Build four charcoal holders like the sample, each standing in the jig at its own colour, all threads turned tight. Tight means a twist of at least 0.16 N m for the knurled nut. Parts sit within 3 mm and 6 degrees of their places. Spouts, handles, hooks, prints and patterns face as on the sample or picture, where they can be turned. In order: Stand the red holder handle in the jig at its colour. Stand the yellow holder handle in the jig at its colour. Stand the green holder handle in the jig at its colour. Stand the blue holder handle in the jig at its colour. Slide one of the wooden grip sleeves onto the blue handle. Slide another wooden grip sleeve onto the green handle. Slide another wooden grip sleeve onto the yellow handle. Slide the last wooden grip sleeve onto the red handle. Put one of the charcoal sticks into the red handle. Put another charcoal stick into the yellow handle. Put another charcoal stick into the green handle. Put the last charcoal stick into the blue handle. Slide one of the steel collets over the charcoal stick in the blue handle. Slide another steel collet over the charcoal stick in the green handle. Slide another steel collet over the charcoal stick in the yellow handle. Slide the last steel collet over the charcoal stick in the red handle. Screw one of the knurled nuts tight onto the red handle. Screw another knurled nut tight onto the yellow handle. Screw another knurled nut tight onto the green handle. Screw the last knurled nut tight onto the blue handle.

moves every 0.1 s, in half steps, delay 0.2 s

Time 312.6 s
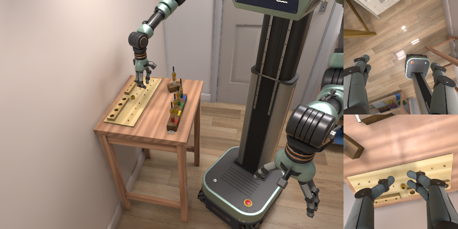C541 R450686525501600499462499407026t500478645i512521646m488521647e500592575 L563654341500600500427500568126t500575645i512426647m488426647e614613400

R445544523497428503500
R449546522497436503500
R459548518500448503500
R476540512500466503500
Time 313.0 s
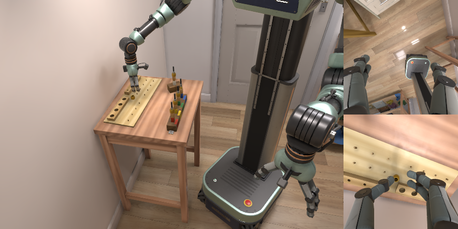C541 R438694529502600497511497401026t500478645i512521646m488521647e498600565 L563654341500600500427500568126t500575645i512426647m488426647e614613400

R493526507500484503500
R500512506501494501500
hold
hold
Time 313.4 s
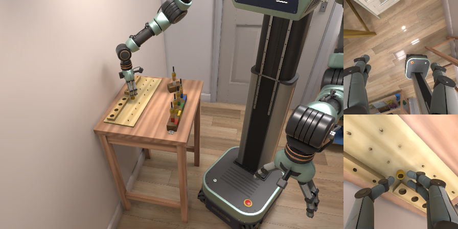C541 R430704533502600496543496410026t500478645i512521646m488521647e495604554 L563654341500600500427500568126t500575645i512426647m488426647e614613400

hold
R503510500
R503522500
R501520499
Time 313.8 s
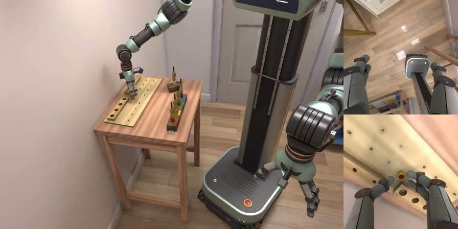C541 R430705533502600497544496410026t500478645i512521646m488521647e494605553 L563654341500600500427500568126t500575645i512426647m488426647e614613400

R500514500
R501508501
hold
hold
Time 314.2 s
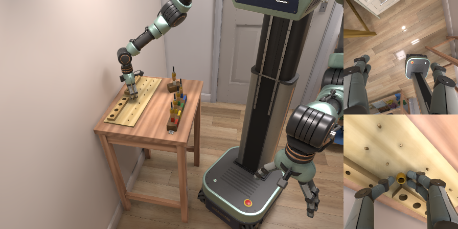C541 R430709533502600497544496410026t500478645i512521646m488521647e494606549 L563654341500600500427500568126t500575645i512426647m488426647e614613400

hold
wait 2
R501496499
hold
hold
